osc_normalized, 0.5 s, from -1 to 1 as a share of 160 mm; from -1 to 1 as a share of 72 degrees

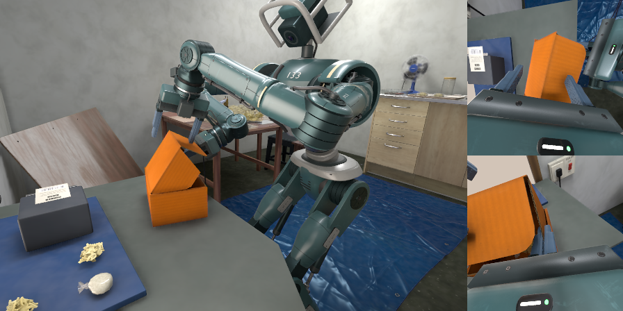R 483 14 104, 91 -8 -41, -10 -99 -3, 1. L 504 90 196, 23 -36 -90, -96 4 -26, 84. Base. Camera 639 764 358, -39 -87 -31, -91 41 1

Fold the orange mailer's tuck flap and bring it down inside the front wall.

[0.000, 0.000, 0.000, 0.000, 0.000, 0.000, 1.00, -0.007, 0.000, -0.019, 0.000, 0.000, 0.000, -0.54, 0.000, 0.000, 0.000]
